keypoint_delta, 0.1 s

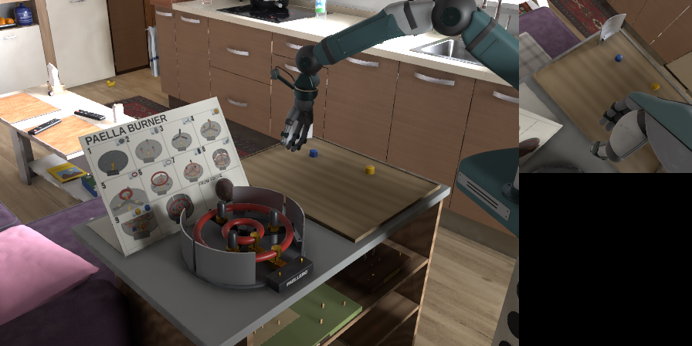R 83 584 1301, -45 78 -43, 49 62 62, 31, tips 15 24 124, 21 69 125, 4 70 125. Base. Camera 751, 0 46 89, 100 -1 0

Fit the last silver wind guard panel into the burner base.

R491499558519499481499502503t500500500i500500500m500500500 B500500500
